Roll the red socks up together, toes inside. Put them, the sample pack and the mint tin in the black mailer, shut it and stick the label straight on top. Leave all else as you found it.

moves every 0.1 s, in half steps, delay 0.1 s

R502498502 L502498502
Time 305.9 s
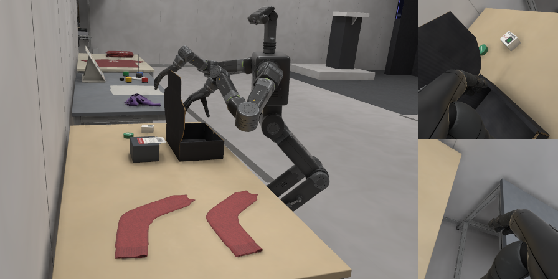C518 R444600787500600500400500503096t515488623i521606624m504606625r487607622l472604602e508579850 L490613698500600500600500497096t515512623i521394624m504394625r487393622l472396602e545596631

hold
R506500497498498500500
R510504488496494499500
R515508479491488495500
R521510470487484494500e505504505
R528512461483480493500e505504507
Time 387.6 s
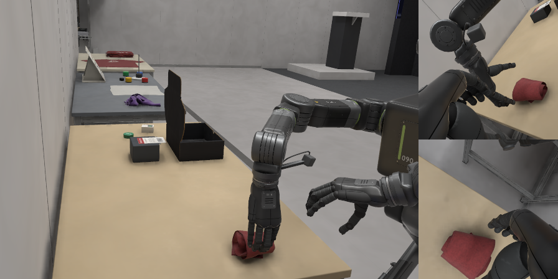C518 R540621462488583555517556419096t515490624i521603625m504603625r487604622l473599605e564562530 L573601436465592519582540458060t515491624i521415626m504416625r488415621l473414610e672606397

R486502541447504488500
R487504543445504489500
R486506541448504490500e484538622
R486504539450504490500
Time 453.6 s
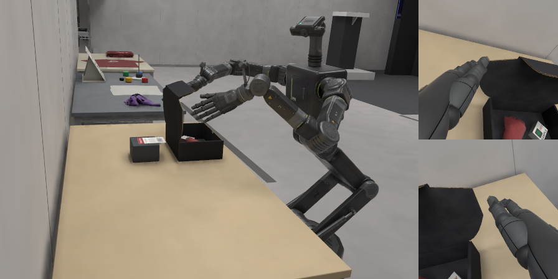C518 R471601717495561421401508513030t556604574i526643597m504654602r483644598l461621588e545568815 L508585619466558574585486551030t556396574i526356597m504346602r483357601l460377585e610601589

R431448449466522467500 L398494497539462492500
R431446438466522467500e454488420 L396496499539462492500
R439448437467520471500e456488416 L403496500537464492500
R444448442469518473500 L409496503533466492500
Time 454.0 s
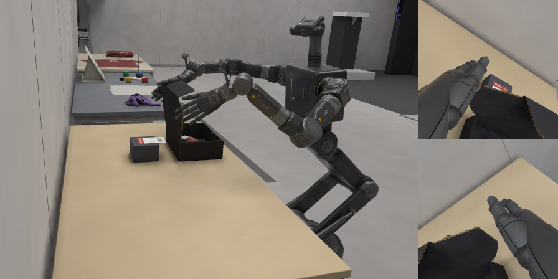C518 R455590706494541409410537522030t556604574i526643597m504654602r483644598l461621588e535566799 L486583618448539577567462564030t556396574i526356597m504346602r483357601l460377585e592598600

R456460455476514478500 L431496501527472493500
R470474468483510485500 L454498502518480497500
R488486486493506493500 L478498500508490499500
hold
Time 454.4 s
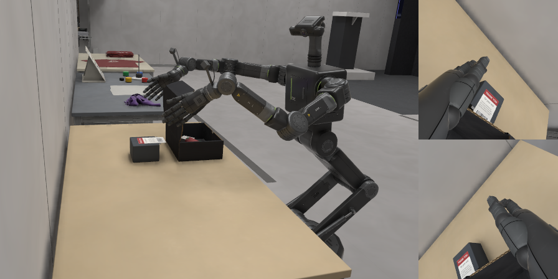C518 R447583699492529405417551522030t556604574i526643597m504654602r483644598l461621588e531566791 L473582618438529573555449566030t556396574i526356597m504346602r483357601l460377585e586595605

L502496500500498500500
hold
R502498500
Rl500499501
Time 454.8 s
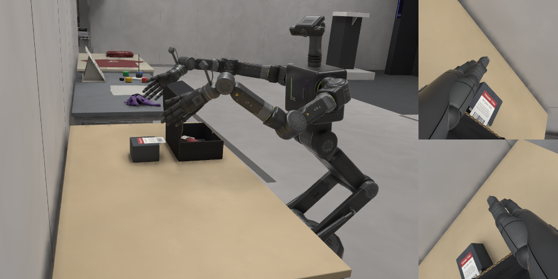C518 R446582698491528404418552523030t556604574i526643597m504654602r483644598l461621588e531565790 L472582618437528572554448567030t556396574i526356597m504346602r483357601l460377585e585595606

Rl499502497
hold
R504496499 L504498499
hold
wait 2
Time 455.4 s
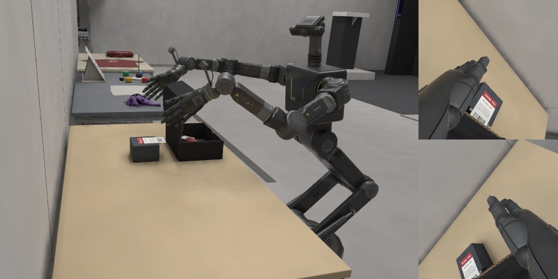C518 R446582698491528404418552523030t556604574i526643597m504654602r483644598l460621588e531565790 L472582618437528572553448567030t556396574i526356597m504346602r483357601l460377585e585595606

R505498493 L501498506
R508498489 L498498512
R514498486 L500498522
R518496487500502500500 L504498526500502500500
R523496490 L510498525
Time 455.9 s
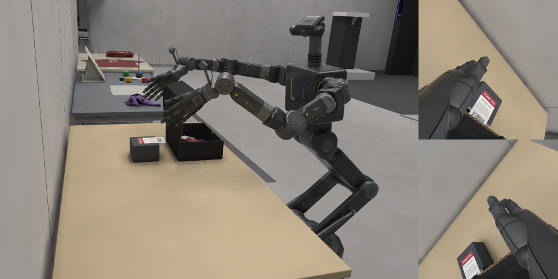C518 R447582696491528404418552523030t556604574i526643597m504654602r483644598l460621588e531565789 L472582620437528572554448567030t556396574i526356597m504346602r483357601l460377585e585596606

R527496491 L516498522
R528498495 L519496519e511508492
R528498497 L523496518
R530498497 L523498518
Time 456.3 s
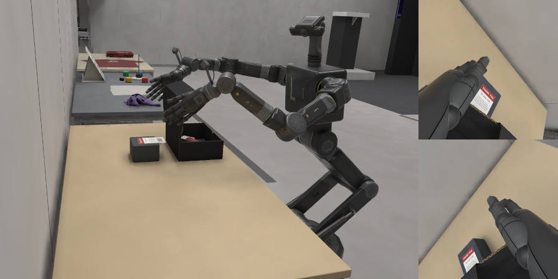C518 R451582694490528404418552524030t556604574i526643597m504654602r483644598l460621588e532564791 L474582624437528573554448567030t556396574i526356597m504346602r483357601l460377585e586597606

R534500496e507492515 L526500520
R537500492l500502497e506490513 L526500522
R539500490l499501497e506490511 L525500528r500498497l500501501
R541500481l499501498 L522502537r500498497
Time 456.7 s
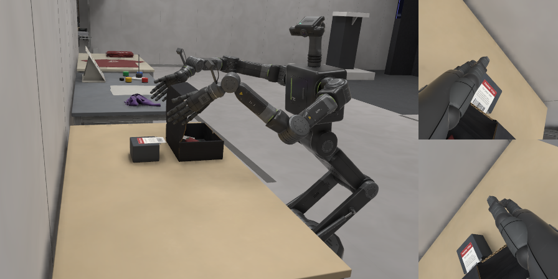C518 R457582694490528405418552524030t556604574i526643597m504654602r483644598l461623586e533563794 L478582627437529572554449567030t556396574i526356597m504346602r483357600l460376584e588600604

R544500472l499500499 L520502547r500498497l500501502
R542500461494500499500l499497502 L512502559506500501500r499499497
R537502453491502497500l499497502 L502502561509496503500r499499497
R528502451489506498500l499497502 L495502558511494502500r499498496l500502503
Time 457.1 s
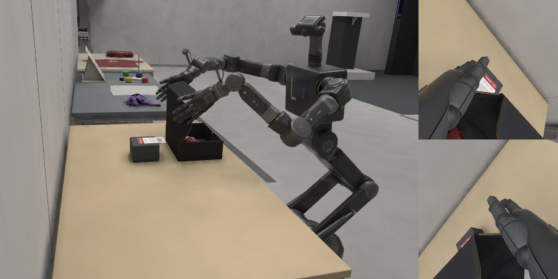C518 R464583691489529405418551525030t556604574i526643597m504654602r483644598l460623585e534561796 L482583633437529572553449568030t556396574i526356597m504346602r483356599l460375583e590602605

R522500452491506497500l499501496 L490500552509494505500r500498495
R521498454491506497500l499503494 L490500548509494505500r500500499l499501501
R520498460491506497500l499503493 L493500542507494503500r500499498l499502502
R528500471492504499500l500499498 L506500537507496505500r500499500l500502502
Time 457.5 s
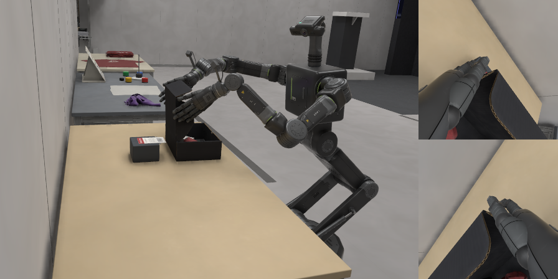C518 R468583683486525404420554525030t556604574i526643597m504654602r483644598l460624583e532562791 L481583643433525570551447567030t556396574i526356597m504346602r482356598l460377585e587605609

R538502484492504503500l500499501 L522502533505498507500l500501501
R548504496493502505500r499499502l499498503 L537504528504500510500r500502502
R555506503491500506500r498498503l499498504e506536525 L547506529503500508500r499503503l500500499e527530491
R558510507491498506500t499500500r498496505l499497505e509550527 L549510528503502508500m498502502e533530489
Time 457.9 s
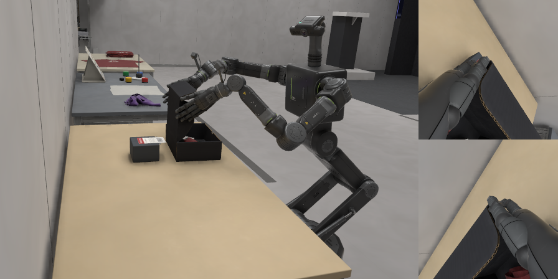C518 R473584680482521404419553527030t556604574i526643597m504654602r484648593l460627578e532565791 L484584648430521569551447568031t556396574i527356596m506345600r483352595l460379587e589609611

R558516507491498506500r498495506l499496506e510560527 L551514526504502510500t499500500i500501500m498502503r499504504l500500498
R556518507491496506500t501500500r497494507e512560522 L549518526504504510500m498503503l499499498
R556522507490496504500t502499501r496493508l499496505e514562522 L549520524504504510500m497503504r499504504l499499497
R554524507490494504500t501500501l499497505e516564522 L547524525503506508500t499500501i500501501m497504505r499503504l499498496
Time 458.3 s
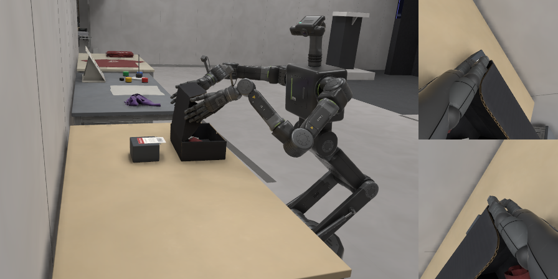C518 R482586683480518403417549526030t556604574i526643597m505654602r484648593l460625581e534573797 L493586651428517568553451569031t556396574i527356596m506344599r483354595l461379588e596614608

R552526508492494503500t497501501r495493508l499497504e518562521 L544528523503508508500t498500501i499500500m496504505r499503504l499497495
R550530508493492505500r495493508l499497504e522562521 L544530523501510506500m496504504r499503504l499497494
R550530508495490505500r496492509e524556520 L544530523499512506500t499500501m496504504r499504505l499497494
R546534509501486506500t497501500r497492509l500498502e524548522 L544532519496514503500t498500502i498500501m497505505l500498497
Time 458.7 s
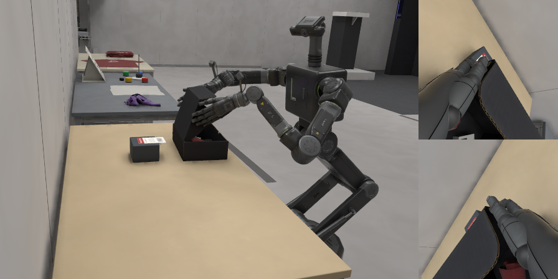C518 R491590686481515403414545523030t556604575i526643597m505655601r482647594l459623585e537584802 L502590653429514569557455569031t555396574i528355595m505344599r483354596l460378587e604621606

R544534509505482505500e524538524 L541534516492518501500t498500502i498502503m498506506
R540536510509480507500t501500500m497497502r498492508l501501499 L537536514488520498500t498501502i498502503
R538538512511480506500t501500500m496497503 L536538512484520499500t499501503i499503504m499506506
R536540512515480508500m495495505r499493507l501502498 L534538511481520497500m500504504r500500499
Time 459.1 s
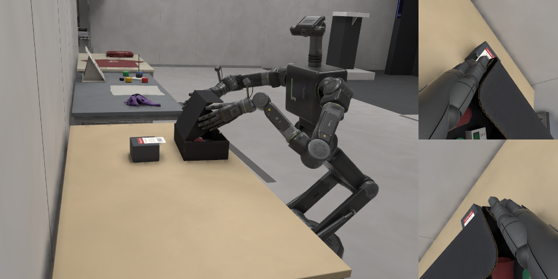C518 R499597689489520403409538518031t556604574i527643596m507656598r481644598l460622586e543591808 L510597655435519573564462567029t556395573i526355595m502348602r482358600l461378587e615622602

R533540515519480507500t501499500i500501500m496495506 L534540509477522494500t498501504i499503503m500503504r500498497
R529542516526480508500t501499501m498496504r500496504 L530540507470522493500i500501501m501501502
R527542516528480510500t499500501i498499502 L529540505468522493500t499502504i500501501m502499499r501498498
R525542514530482511500t498500502i498499502m500498503r501498502 L527540504466520493500i501500499m502496496
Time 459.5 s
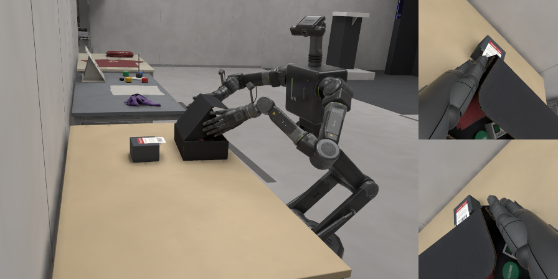C518 R504604693496531405406531514031t557604573i528646594m502653602r480640602l460623585e545589811 L516604655442531576569469565025t554394572i526358598m503351606r482356598l461378587e620620598

R525546514530482511500i498499501m501499502r502502498 L527542504466518491500t500503504i501499499
R520546513531486513500t499499503m502501500r502505495 L523544502464516492500t503504505
R516548512531488513500i499498502m502502498r501506494e496492499 L519544503465512494500m500499499
R513542508526492512500t498498504i500499501e493494493 L515538504469510495500t504504506
